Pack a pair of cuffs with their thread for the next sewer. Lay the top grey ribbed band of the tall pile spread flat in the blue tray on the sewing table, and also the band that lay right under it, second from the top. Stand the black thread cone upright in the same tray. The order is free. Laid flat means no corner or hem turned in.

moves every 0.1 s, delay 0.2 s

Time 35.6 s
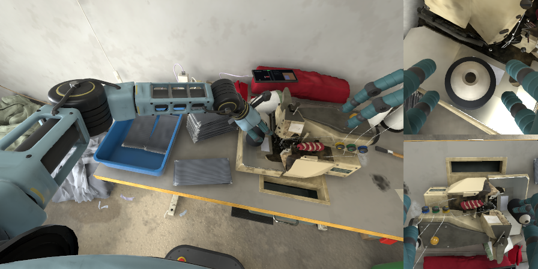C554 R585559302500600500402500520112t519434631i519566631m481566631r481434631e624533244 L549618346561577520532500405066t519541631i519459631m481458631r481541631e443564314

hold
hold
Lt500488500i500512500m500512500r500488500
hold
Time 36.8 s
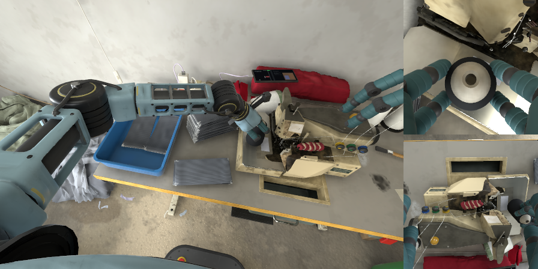C554 R585559302500600500402500520112t519434631i519566631m481566631r481434631e624533244 L549619346561577521532500405034t519524630i519475630m481474630r481527630e443564314

L491473496
L485461494
L474456492i500515496
L460456490500499500500
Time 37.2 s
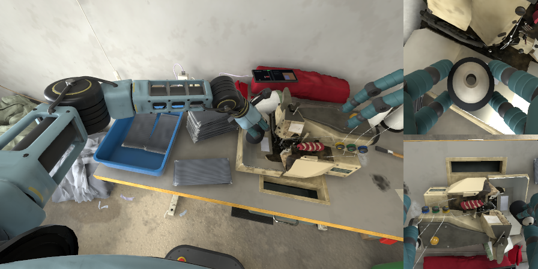C554 R585559302500600500402500520112t519434631i519566631m481566631r481434631e624533244 L548614346561577521532500405031t519523630i519476630m481475630r481525630e442563314

L445465489500498500500
L433479488500497500500
L426491489500497500500e432490477
L423499489500496500500
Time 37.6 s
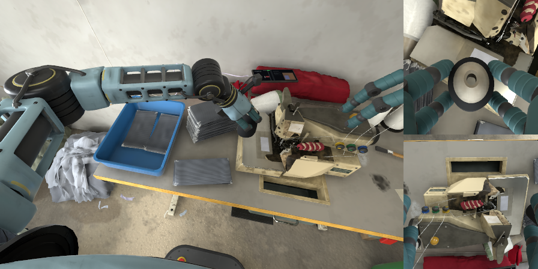C554 R585559302500600500402500520112t519434631i519566631m481566631r481434631e624533244 L536602343561576522534500406030t518523630i519477630m481476630r481525630e430557313

L422502489500496500500
L421503488499495501500
L421503488499496501500
L421503488499496501500
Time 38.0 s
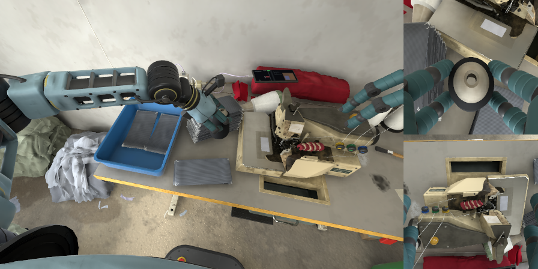C554 R585559302500600500402500520112t519434631i519566631m481566631r481434631e624533244 L513601340560576525538501407030t518523630i519477630m481476630r481525630e409555305

L421503489499496501500
L422502489500495500500
L422504489500495500500
L422506489500496500500
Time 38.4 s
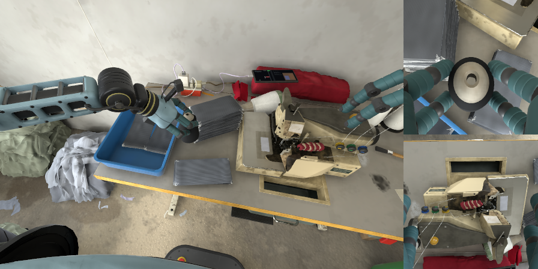C554 R585559302500600500402500520112t519434631i519566631m481566631r481434631e625533244 L489602337559576527542500409030t518523630i519477630m481476630r481525630e391553289

L425511489500496501500
L431516490
L440518491
L449518492499498501500
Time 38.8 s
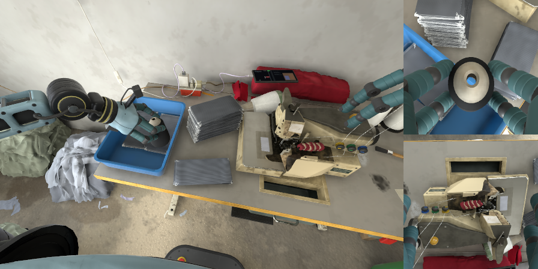C554 R585559303500600500402500520112t519434631i519566631m481566631r481434631e625533244 L465604334558576530546500411030t518523630i519477630m481476630r481525630e380550268

L463514494
L478509496
hold
hold
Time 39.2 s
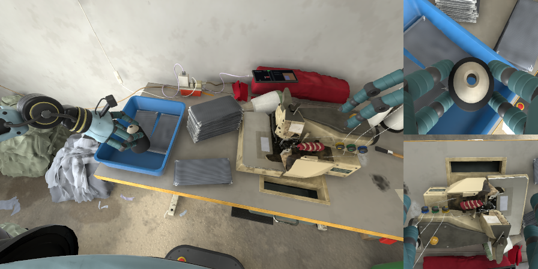C554 R585559303500600500402500520112t519434631i519566631m481566631r481434631e625533244 L450609332557576531548500412030t518523630i519477630m481476630r481525630e377548255

hold
hold
hold
hold
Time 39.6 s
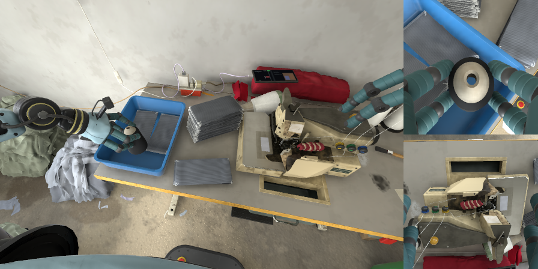C554 R585559303500600500402500520112t519434631i519566631m481566631r481434631e625533244 L448610332556577531548500412030t518523630i519477630m481476630r481525630e377547253

hold
L501499499
hold
hold
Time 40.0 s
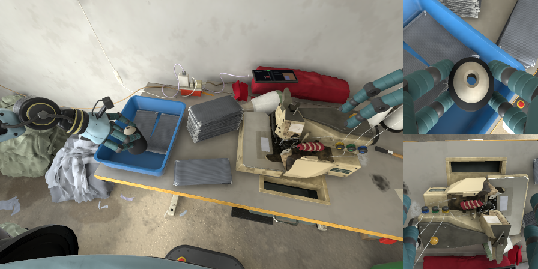C554 R585559303500600500402500520112t519434631i519566631m481566631r481434631e625533244 L448610332556577531548500412030t518523630i519477630m481476630r481525630e377547253

hold
L500513498
L500526497
L499538497
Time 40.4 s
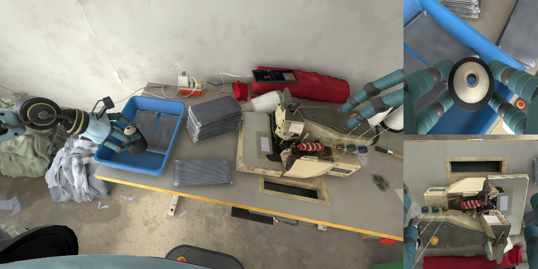C554 R585559303500600500402500520112t519434631i519566631m481566631r481434631e625533244 L449610332556577531548500412030t518523630i519477630m481476630r481525630e377547254

L499542498
L499538498
L500532498501500500500
L500520498
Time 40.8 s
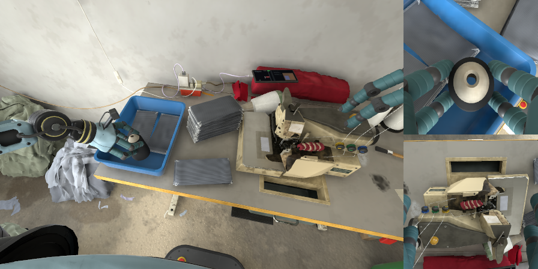C554 R585559303500600500402500520112t519434631i519566631m481566631r481434631e625533244 L448622332556577531548500412030t518523630i519477630m481476630r481525630e377548257

L500510499
hold
hold
hold
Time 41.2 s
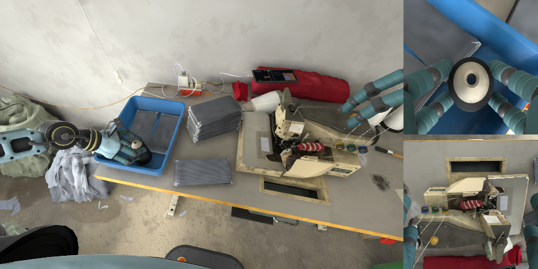C554 R585559303500600500402500520112t519434631i519566631m481566631r481434631e625533244 L448628332556576531548500412030t518523630i519477630m481476630r481525630e378550260

hold
L500501499
L500504499499500500500
L500506499
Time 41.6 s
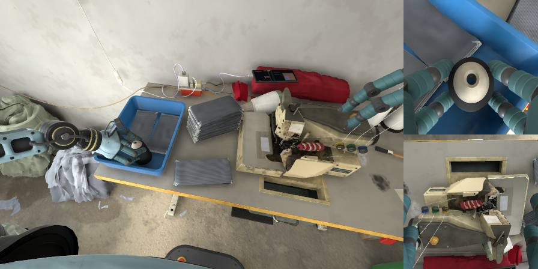C554 R585559303500600500402500520112t519434631i519566631m481566631r481434631e625533244 L448629332556576531548501412030t518523630i519477630m481476630r481525630e378550260

L500507499
L500507499
L500507499
L500507499
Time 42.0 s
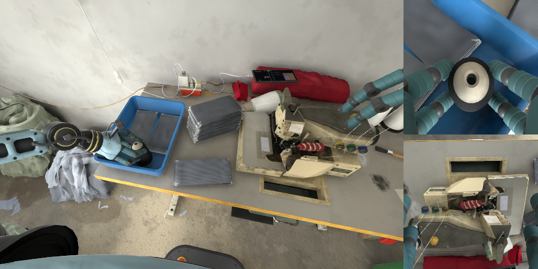C554 R585559303500600500402500520112t519434631i519566631m481566631r481434631e625533244 L448631332556577530548500412030t518523630i519477630m481476630r481525630e378550261

L500499499
hold
hold
L500499499
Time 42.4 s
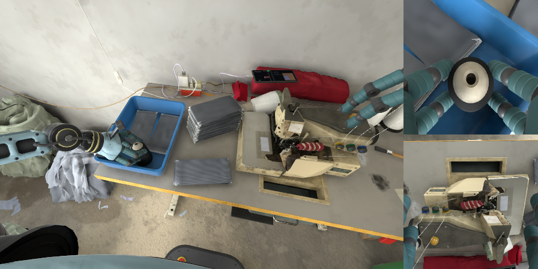C554 R585559303500600500402500520112t519434631i519566631m481566631r481434631e624533245 L448631332556577531548500412030t519523630i519477630m481476630r481525630e378551262

hold
hold
Lt500496499i500507498m500508498r500491498
Lt500499500i500501500m500501500r500499500
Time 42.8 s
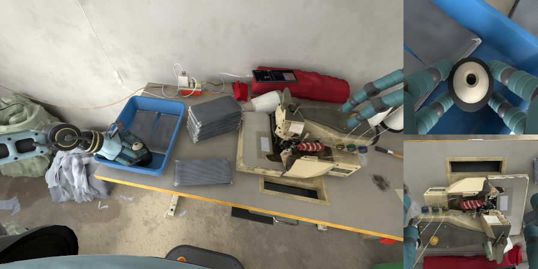C554 R585559303500600500402500520112t519434631i519566631m481566631r481434631e625533244 L448631332556577530548500412030t518523630i519477630m481476630r481525630e378551261

Lt500502500i500498500m500498500r500502500
Lt500504500i500497500m500496500r500504500
Lt500508500i500493500m500493500r500507500
Lt500509501i500491500m500492500r500508500
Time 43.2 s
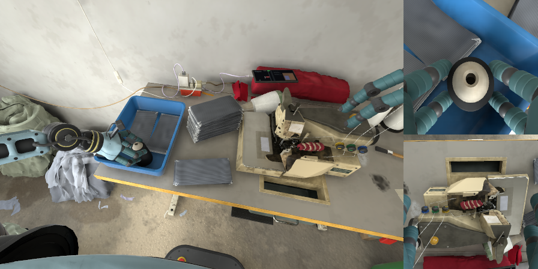C554 R585559303500600500402500520112t519434631i519566631m481566631r481434631e625533244 L448631332556577530548500412034t518525630i519474630m481473630r481527630e378551261

Li500493500m500494500r500505500
Lt500503501i500496501r500502501
L499495499t500502501i500498501m500498501r500502501
L498484498t500501500
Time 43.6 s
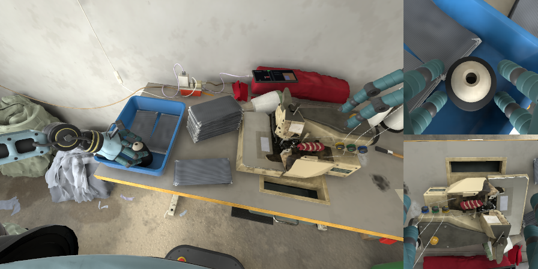C554 R585559303500600500402500520112t519434631i519566631m481566631r481434631e625533244 L448631332556577530548500412051t518534631i519466630m481466630r481534630e378551261

L497471497t500511500i500490500m500490500r500511500
L495459496t500514500i500486500m500486500r500514500
L492449494t500509500i500491500m500491500r500509500
L488442492t500512500i500487500m500487500r500513500
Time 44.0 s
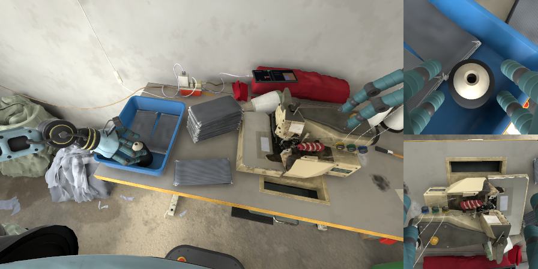C554 R585559303500600500402500520112t519434631i519566631m481566631r481434631e625533244 L447624331556577531548500412068t518543631i519459631m481459631r481542631e377548257

L485439491
L485442490
L486448490e501495473
L488455491e501500478
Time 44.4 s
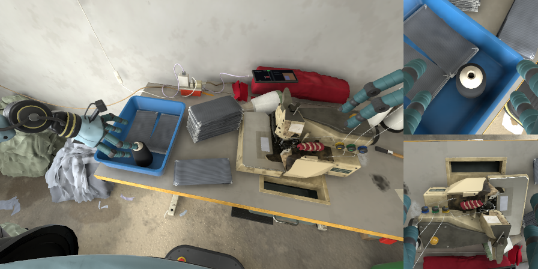C554 R585559303500600500402500520112t519434631i519566631m481566631r481434631e625533244 L444608329556577531548500412089t518553631i519448632m481448631r481552632e377545250

L490466493
L494479496
hold
hold
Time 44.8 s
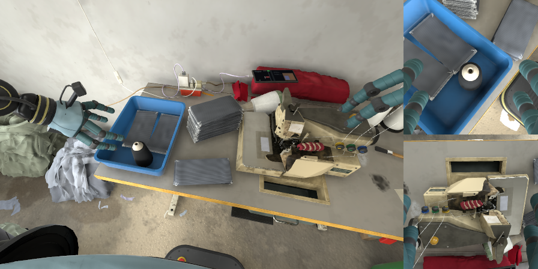C554 R585559303500600500402500520112t519434631i519566631m481566631r481434631e625533244 L440595327556577531548500412092t518555631i519446631m481446631r481554631e377544242

hold
hold
hold
hold
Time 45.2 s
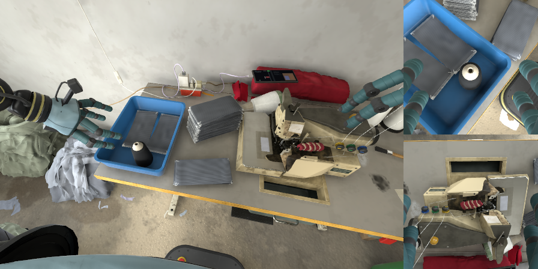C554 R585559303500600500402500520112t519434631i519566631m481566631r481434631e625533244 L440594327556577530548500412092t518555631i519446631m481446631r481554631e377544241

hold
hold
hold
hold
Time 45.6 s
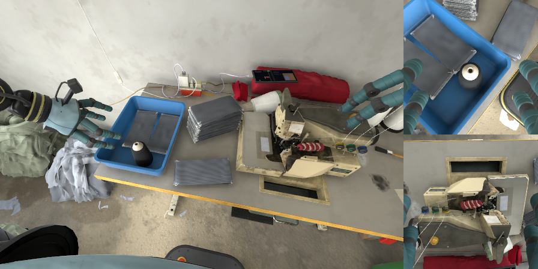C554 R585559303500600500402500520112t519434631i519566631m481566631r481434631e625533244 L440594327556577530548500412092t518555631i519446631m481446631r481554631e377544241

hold
hold
hold
hold
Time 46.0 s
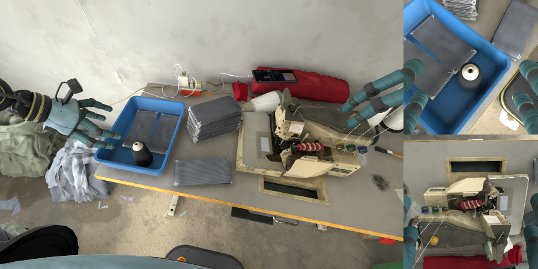C554 R585559303500600500402500520112t519434631i519566631m481566631r481434631e625533244 L440594327556577530548500412092t518555631i519446631m481446631r481554631e377544241

hold
hold
hold
hold
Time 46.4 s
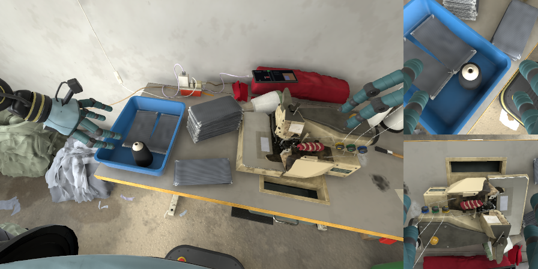C554 R585559303500600500402500520112t519434631i519566631m481566631r481434631e625533244 L440594327556577530548500412092t518555631i519446631m481446631r481554631e377544241

done
